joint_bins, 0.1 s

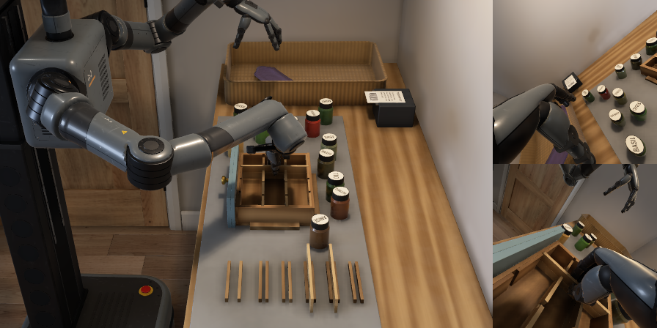R joints 65 50 -62 88 116 -62 -60, 578 -46 62, -1 13 -99, -15 98 13, 0, tips 17 40 123, 24 57 124, 6 54 124, -13 42 57. L joints 23 60 5 130 58 -101 37, 518 315 256, 0 0 -100, -100 0 0, 96, tips 17 13 122, 29 -106 123, 6 -107 125, -18 -107 121. Torso joints 588. Camera 599 -1515 1034, -5 84 -55, 100 5 -2

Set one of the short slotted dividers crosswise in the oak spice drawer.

127 127 128 127 128 128 127 1 128 128 128 128 128 128 128 128 128 128 128 128 128 128 128 128 128 128 128 255 128 128 128 128 128 128 128 128 128 128 128 128 128
